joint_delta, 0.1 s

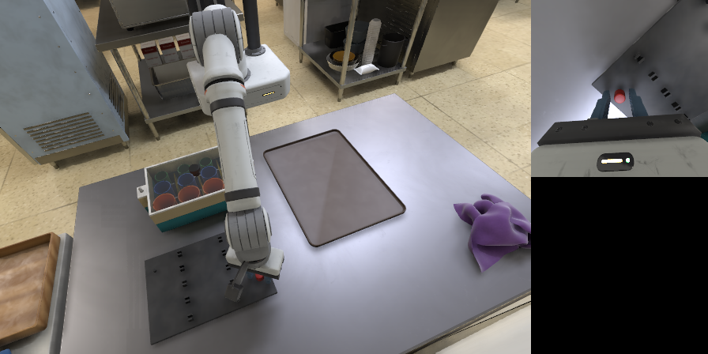R joints 11 67 59 0 55 26, 753 -136 20, 0 0 -100, -60 -80 0, 34. Torso joints 493. Base. Camera 990 -162 649, -62 17 -76, 35 93 -7

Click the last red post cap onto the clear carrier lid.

R500501499500500500474 B500500500
